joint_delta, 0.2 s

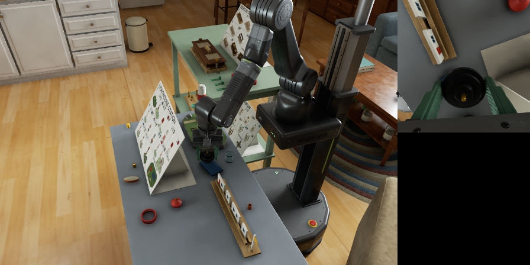R joints -25 44 94 0 41 -48, 510 139 881, 0 0 -100, 96 -28 0, 57. Torso joints 484. Base. Camera 815 984 1739, -24 -74 -63, -95 31 -1

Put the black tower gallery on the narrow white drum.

R549452537497514453496 B500500500
